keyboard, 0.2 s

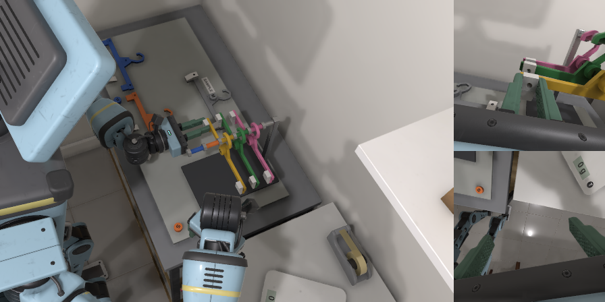R 50 992 334, -1 100 0, 77 1 -64, 110. L 21 1125 756, 90 -1 43, 43 -1 -90, 20. Base. Camera 2072, 7 86 51, 100 -8 0

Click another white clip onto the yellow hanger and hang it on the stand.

L> z22
